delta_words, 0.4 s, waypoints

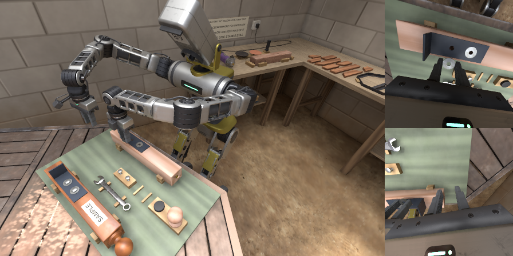R -425 556 655, 0 100 0, -88 0 48, 30. L -270 595 602, 0 100 0, 78 0 -63, 29. Base. Camera 726, 2 66 75, 100 -3 0

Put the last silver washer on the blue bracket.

R right 0 L right 9 down 7 away 11 tipaway 0 close 5 B500500500
